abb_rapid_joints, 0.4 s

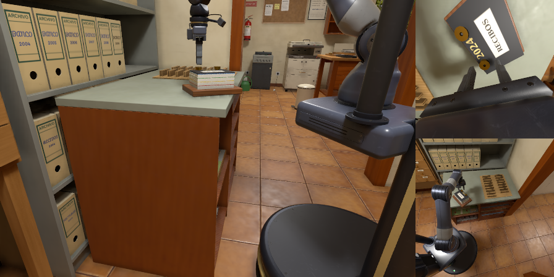R joints -41 49 56 0 75 149, 494 375 897, 0 0 -100, -95 31 0, 45. Torso joints 415. Base. Camera -420 722 968, 85 -36 -38, -39 -92 1
MoveAbsJ [-40.7,48.6,55.7,0.2,75.3,149.0], vmax, fine, tool0;
g_MoveTo 45.4;
Set_torso [415.3];
Set_base [0.0,0.0,0.0];

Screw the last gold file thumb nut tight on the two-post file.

MoveAbsJ [-40.8,39.7,57.9,0.2,82.1,149.1], vmax, fine, tool0;
g_MoveTo 61.2;
Set_base [-0.1,0.0,0.0];
